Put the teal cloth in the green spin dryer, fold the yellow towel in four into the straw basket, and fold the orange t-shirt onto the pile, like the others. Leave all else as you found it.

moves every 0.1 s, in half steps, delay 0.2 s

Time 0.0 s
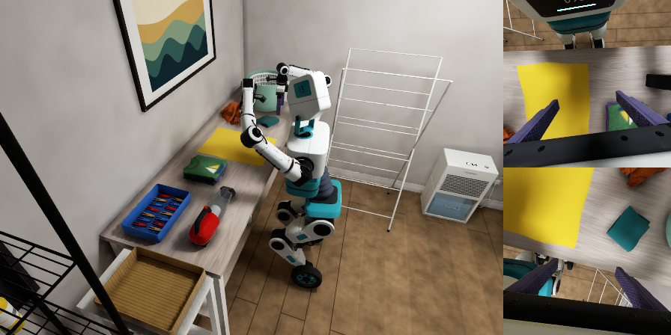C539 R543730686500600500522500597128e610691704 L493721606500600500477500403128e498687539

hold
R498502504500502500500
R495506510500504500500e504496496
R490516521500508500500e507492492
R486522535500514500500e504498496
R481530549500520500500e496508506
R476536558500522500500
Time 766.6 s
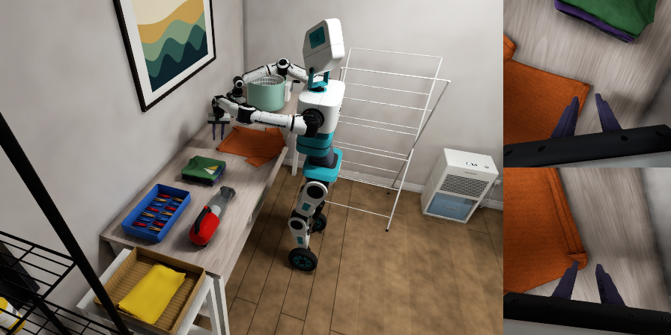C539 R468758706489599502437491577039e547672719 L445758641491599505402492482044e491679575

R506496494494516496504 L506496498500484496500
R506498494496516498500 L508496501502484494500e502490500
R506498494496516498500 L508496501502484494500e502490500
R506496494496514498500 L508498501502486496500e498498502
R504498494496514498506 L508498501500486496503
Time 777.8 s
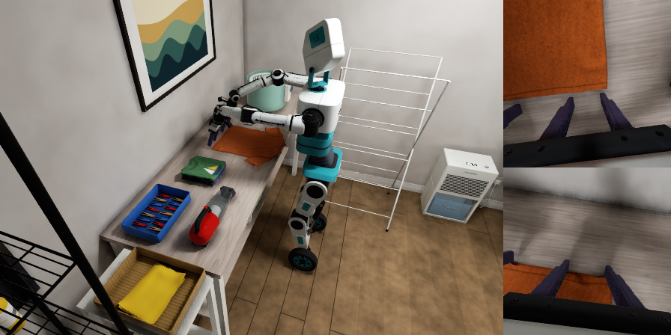C539 R448771702469594511533500594081e539683709 L431772654469594511466500406059e494687588

R500480506 L498480500502500500500
R500480504500500500494 L498482498502500502497
R500482502 L496482498500500502507
R500484502 L498484498
R500492504 L500492500
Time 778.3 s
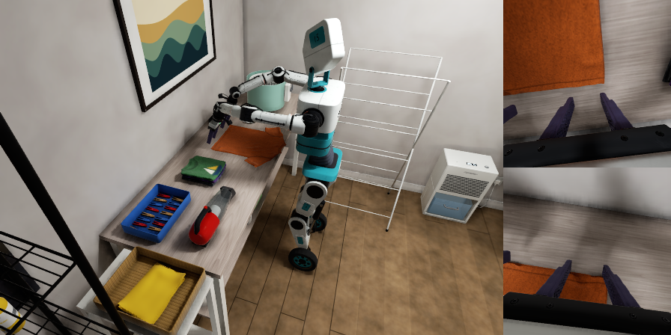C539 R448767703468594511533500594070e540680710 L430767654468594512466500406059e493684586

L500498500
hold
hold
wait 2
R498498494500500502503 L507498492500500498500
R499498488500500504495 L515496481500500496503
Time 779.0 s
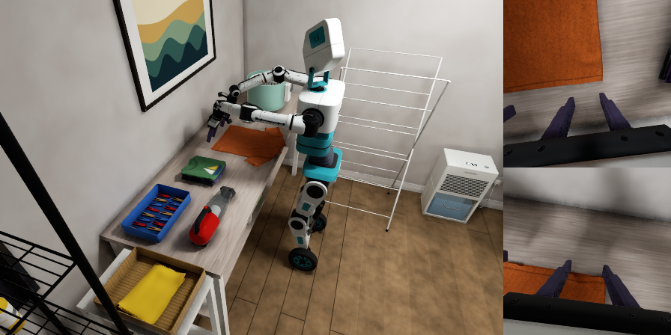C539 R448765704468594511533500594070e540680710 L430765654468594511466500406056e493683586

R499496480502500504500 L529490464498500496500e491468455
R498496472502500504489e497484488 L540488451496500494496e490462445
R496496468502500506500 L546486443497500490500e492466437
R496494468504500506491 L548486439497500488491e494470437
R498496466504500506500e497496492 L548486437497500490500e499468434
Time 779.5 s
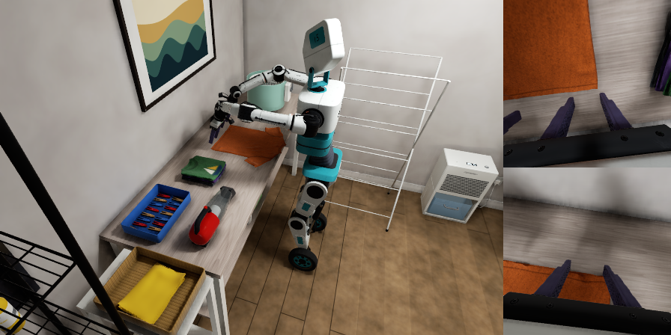C539 R447765699465593512533500594062e540677709 L437763645471595510466500406059e491676574

R496496466502500506497e498502496 L550486437497500490500
R496496466502500506500e496502494 L550486439495498488500
R496496466502500506496e495494488 L550486439495500488497
R497496464502500506500e495492486 L550486439497500490507
R497496462502500506500e493492481 L552488441497500490500
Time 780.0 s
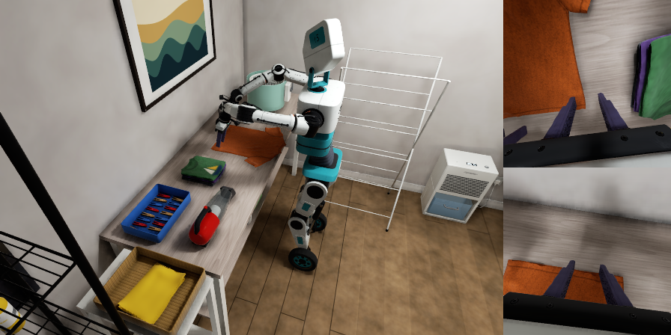C539 R446763689459590514534500594051e539676707 L450759629480598508466500406047e492668557

R495498454502500506500 L556494450495500490500
R492502447504500506495 L561504456495500490500
R490504437502500506500 L565510462497500492500
R491506431502500506500 L568514467497500492503
R491506429502500504500 L570514469497500492500e510494471
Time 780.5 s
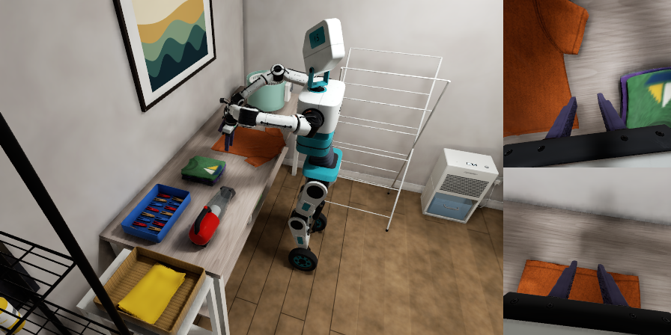C539 R445763677454587516534500594046e536675699 L466758615488599505466500406047e495666543

R491506429502500504496 L570516469497500492496e510494473
R491506429502500506500e487522451 L570516469497500492500e508502474
R489508429502500506497e489534457 L570516471499500492500e510500475
R489508431502500506500e491536453 L570516471499500492506e510502477
R491508433502500506500e495534454 L568518471496500494500
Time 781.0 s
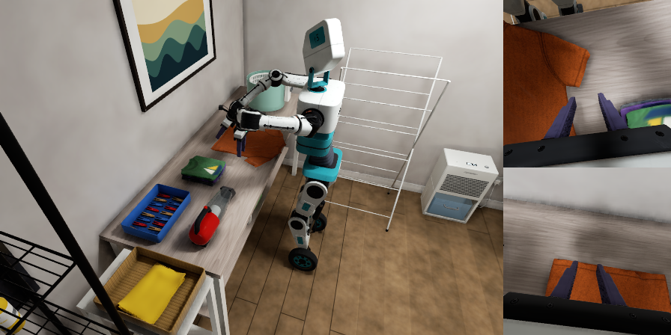C539 R442765657450585518534500594039e532681685 L485762606495600502466500406050e497665535

R492514445e497532458 L556526476496500494500e499524482
R495520462e501528462 L541532483e497534484
R496520478502498502500e499522480 L523534492e494530494
R499516492e500518494 L508526497500500498500
R500510500500500502500 L500514500
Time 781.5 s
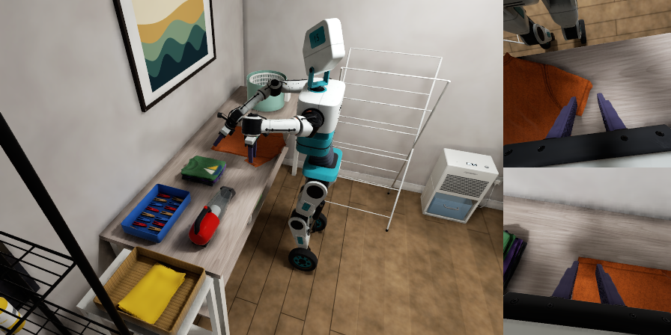C539 R440769643448583519534500594039e531689674 L500769600499600501466500406046e498671531

hold
L500500500
hold
hold
hold
hold
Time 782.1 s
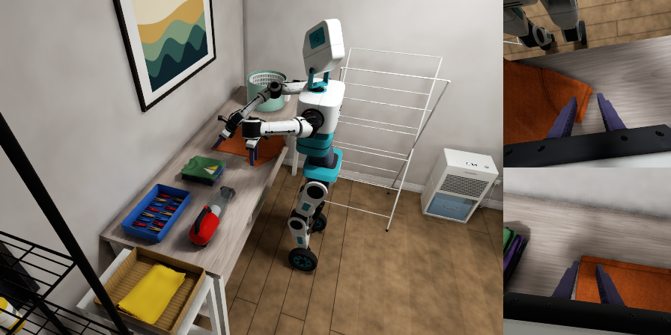C539 R440770643447583519534500594039e531690675 L500771600500600501466501406046e497672531

L500502500
R500502500
R498504500 L500504500
R500504500 L500504502
R500504500 L500506502
R500504500 L500506500
R500506500 L500506500498500500500
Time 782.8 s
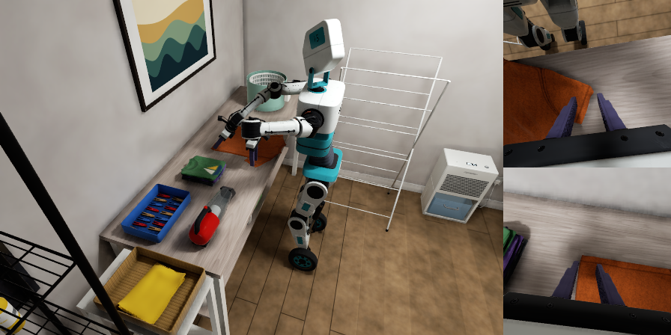C539 R440771643447583519534500594039e531691674 L500773600500600501466501406046e497673532

R500506500 L502504500
R500506500 L502504500
R500504500 L502506500
R500504500 L500506500
R500504500 L500506500
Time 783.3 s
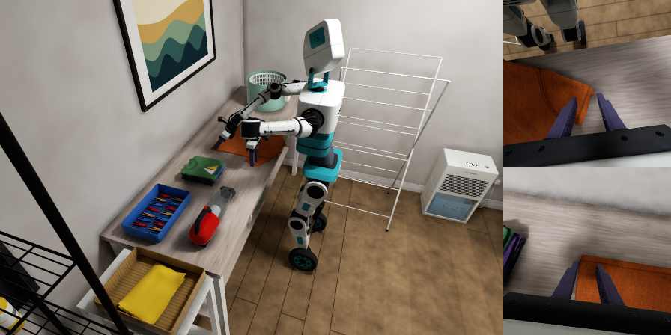C539 R440773643447583519534500594039e531692674 L500774600500600500467500406046e496673533

R500504500 L502506500
R500504498500500498500 L502504500
R500506498 L500504502
L500506502
R500504500 L500506500
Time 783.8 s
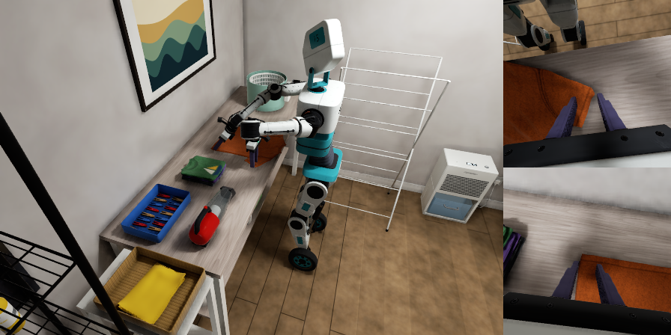C539 R440774643448583519534500594039e531693673 L500775600500600500466500406046e496674533

R500504500 L500504500
R500504500 L500504500
hold
R500502500
R500502500
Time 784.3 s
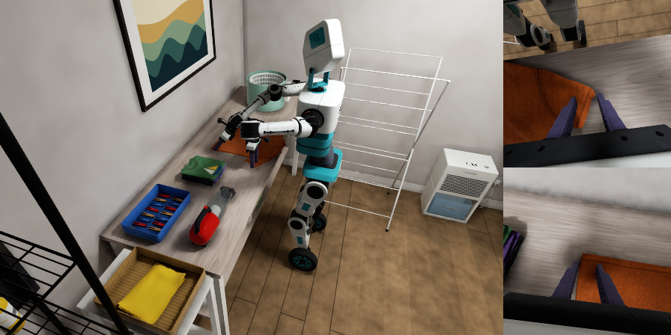C539 R440775643447583519534500594039e531694673 L500777600500600500466500406046e496675534

hold
hold
L500502500
R500502500
hold
R500502500 L500502500
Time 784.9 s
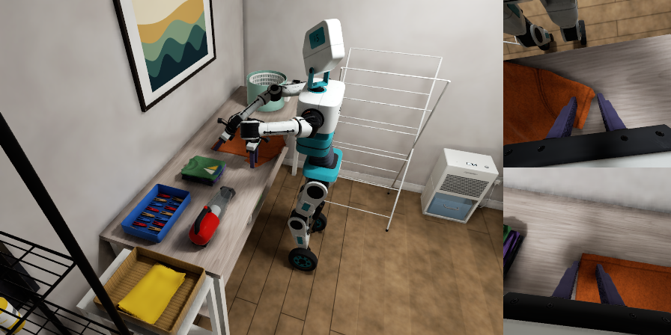C539 R440775643448583519534500594039e531694673 L500777600500600500466500406046e496675534

R500502500
L500502500
R500502500498500500493 L500502500500500500492
hold
R500502500500500500500 L500502500
R500502500500500500490
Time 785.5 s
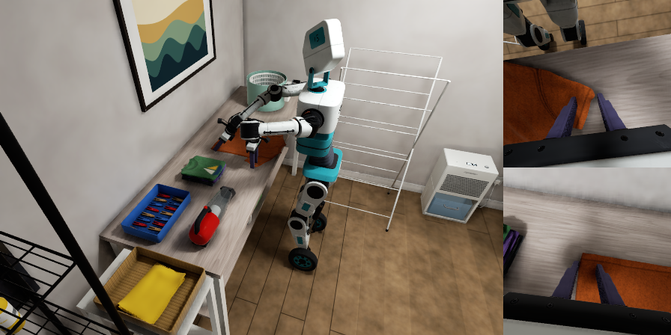C539 R440775643447583518534500594039e531694673 L500777600500600500466500406046e496675534

R500504500
R500504500500500500503 L500504500
R500504500500500500496 L500504500498500500490
R500504502 L502502502498500500490
R502504504500500500490 L502504504500500500494
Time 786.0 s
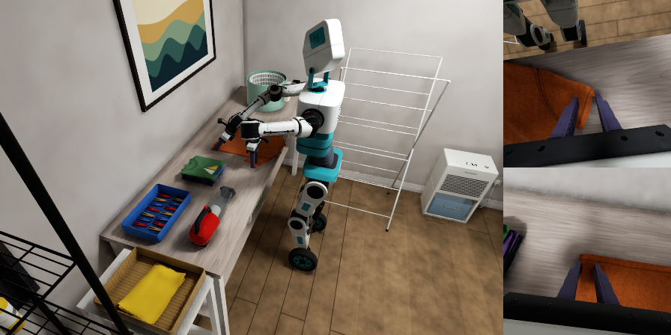C539 R440776643447583519534500594029e532694673 L501777601500600500466500406029e496675534

R502504506 L502504506
R501504508500500498490 L503504508500500500492
R502504506498500498492 L503504510
R501506508498500500491 L501502508498500500495
R503504508500500500491 L501504508
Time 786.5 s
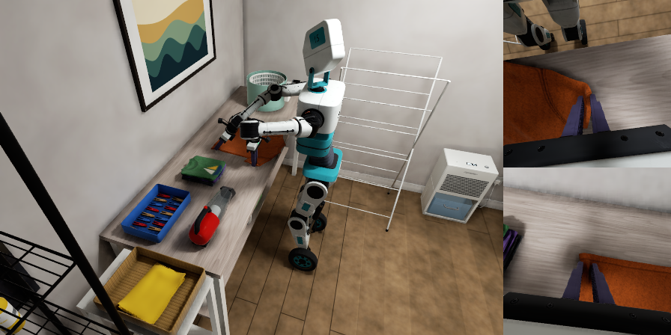C539 R440776644447583519533500594019e531694675 L501777602500600500467500406014e495675536

R503504508500502500492 L501504508500500500495
R501506508500500500495 L503504508
R501506508500500498500 L503504508
R501504510 L503504510
R501506508 L501504508
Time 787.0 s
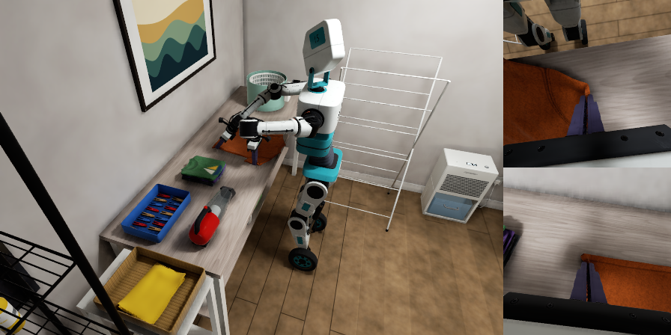C539 R441776645447583518533500594003e531693677 L502777604500600500467500406004e494675538

R501506508 L502504506
hold
hold
hold
hold
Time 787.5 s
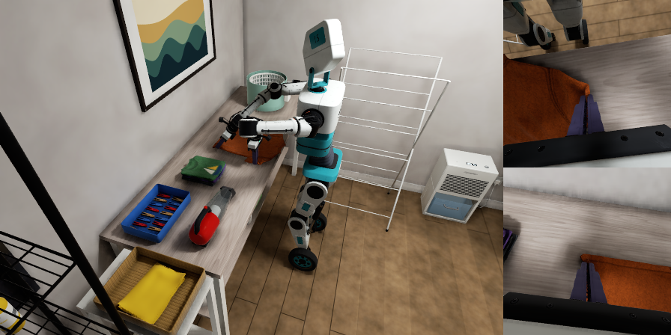C539 R441776646447583519534500594003e531693678 L502777605500600500467500406004e494675539

R500502504 L502496502500500500509
R500498504 L502486504500500500490
R500492504 L501474508
R502488504 L503466510500502500500
R502486506 L505464514
R502486506 L507466517
R502488506 L507468519
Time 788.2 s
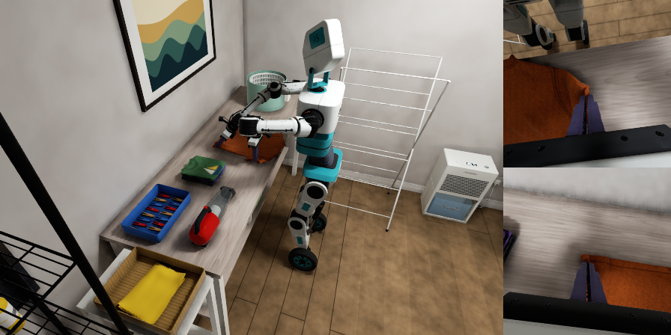C539 R442774647448583519534500594003e531691679 L503771607500600500466500406003e494672539

R502488506 L507470521e499478516
R502488506 L508470523e499478520
R502490506 L510474525e498482526
R503492508 L510478527
R503492510 L510478531
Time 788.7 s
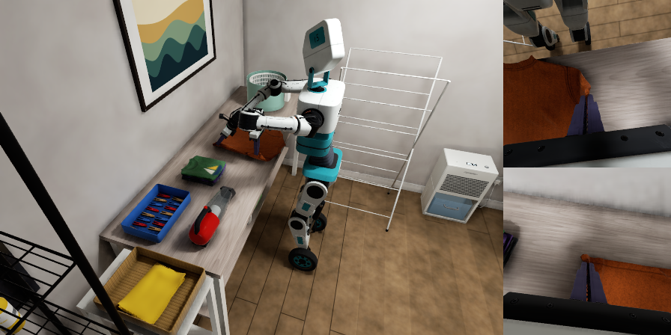C539 R442770649448583519534500594003e531689682 L505763612500600500466500406003e494667544

R503494510 L510482533
R503494510 L510484533
R503494510 L512486533500500498500
R503496510 L512488533
R503496510 L514492535
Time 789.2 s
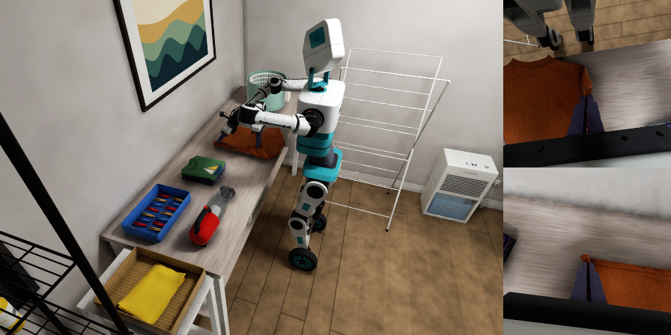C539 R443768651448583519534500594003e532687685 L508757621500600500466500406003e493665553

R503498510 L512494535
R503498510 L510494529
R501498508 L509496521
R502500502 L505498510
L502500504
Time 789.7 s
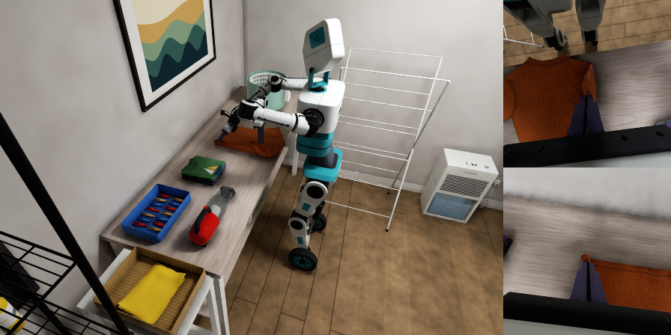C539 R444768654448583519534500594003e532686688 L511755629500600500466500406003e493664561

hold
R500500500
hold
L500500500500500500509
R502498502 L501500508
R502498506 L505500516500500502490
R503496510 L508498527e504490532
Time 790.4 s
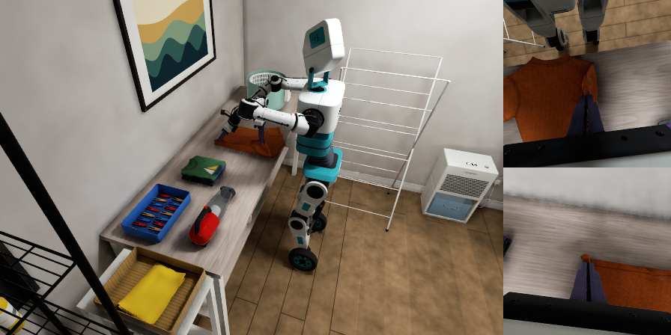C539 R444767654448583519534500594003e532685688 L512755631501600500466500406003e493664562

R503494512 L510498533
R505496512 L512502535500498500500
R505498512 L512506535
R503500512e502488506 L512508535502500500500
R503504510e502494506 L512512533
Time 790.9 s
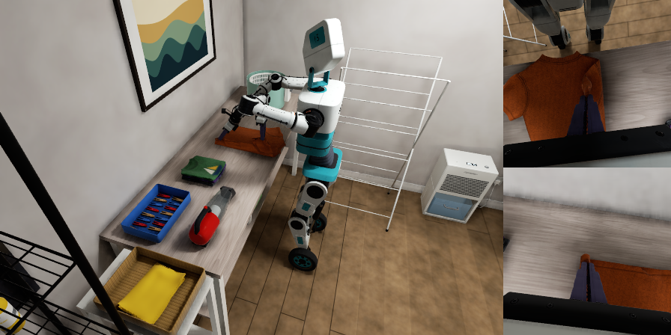C539 R445766658448583519534500594003e533684692 L515756640500600500467499406003e494664572

R503506508 L512514531
R503506510 L512516531
R503506510 L510520531
R503508508 L510524529
R503508508 L508526525
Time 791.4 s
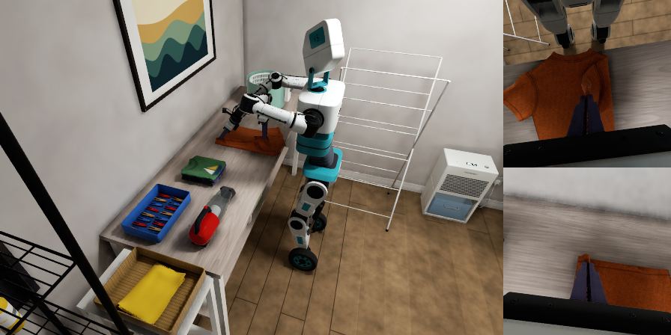C539 R446768660448583519534500594003e534684694 L518760649500600500466500406003e495667581

R503508508 L506526523
R502510506 L507530521
R502512506 L507532519e506514526
R502512504 L505532514
R502510504 L503532508
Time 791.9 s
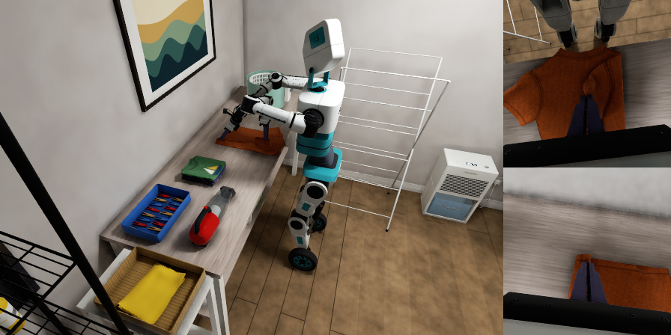C539 R447771662448583519534500594003e534685695 L520768655500600500466500406003e496672589

R500508502 L502528506
R500506500 L502522504
R500504500 L502512502
hold
hold
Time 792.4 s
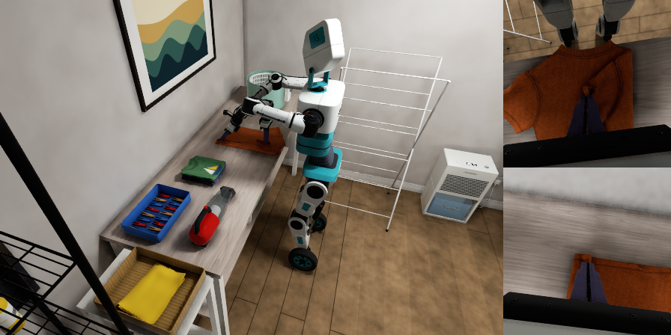C539 R447772663448583519534500594003e534686695 L520774656500600500466500406003e496676592

R500502502500500502507 L500502502500500500515
R500504504500500502517 L502504504500500500517
R501506508 L504504506
R501506510500500500525 L503504508498500500517
R501504510 L503504510
R501502510502500500506 L503504510500500500505
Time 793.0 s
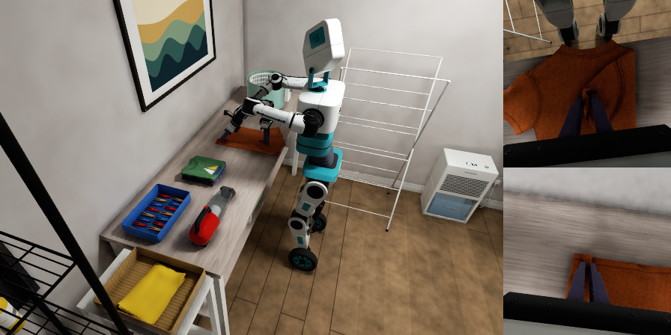C539 R447773664447583519534500594028e534686697 L521775657500600500466500406028e497677593

R501502508 L501502508
R502502506 L502500506
hold
hold
hold
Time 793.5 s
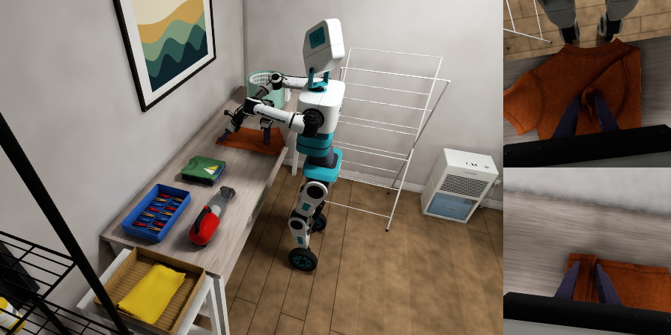C539 R447774666447582519534500594034e535687698 L522775659500600500466500406034e497677595

R500500504 L502500506
R501500510498500500504 L505500512500500500504
R503500516 L507502517
R505500520e507490517 L507500519
R505500518 L509500521
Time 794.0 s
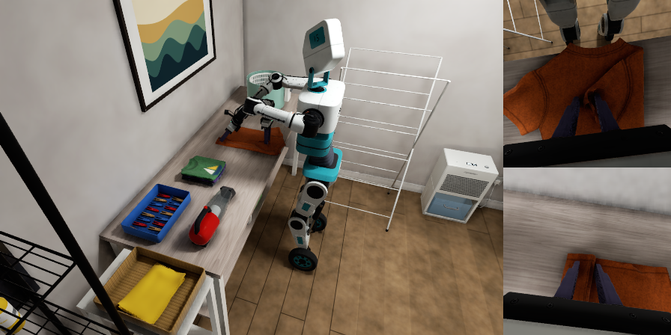C539 R448774669447583519534500594036e535686700 L523776662500600500466500406038e498678597

R505500518 L509500521
R505500520 L509500521
R505500520 L508500523
R505500518 L509500521
R505500520 L507500521
